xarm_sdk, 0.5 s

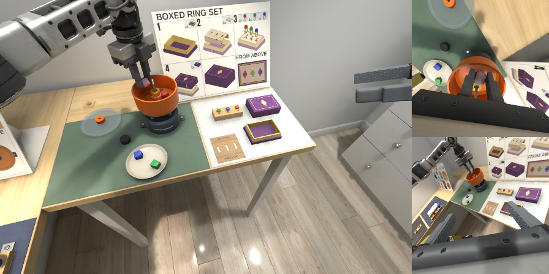R 388 -266 292, 38 80 -46, 80 -54 -28, 110. L 593 189 156, 0 -1 -100, 85 -52 0, 24. Base. Camera 116 1 487, 62 1 -78, 1 -100 0
right.set_servo_cartesian([387.9, -265.7, 291.5, -148.5, -57.4, 28.7])
right.set_gripper_position(850)
left.set_servo_cartesian([593.2, 189.3, 156.5, 179.8, 0.3, 58.5])
left.set_gripper_position(184)
base.move(0.0, 0.0, 0.0)

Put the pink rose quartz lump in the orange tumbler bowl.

right.set_servo_cartesian([387.9, -265.9, 291.5, -148.5, -57.4, 28.7])
left.set_servo_cartesian([593.2, 189.1, 110.1, 179.8, 0.2, 58.5])
left.set_gripper_position(3)
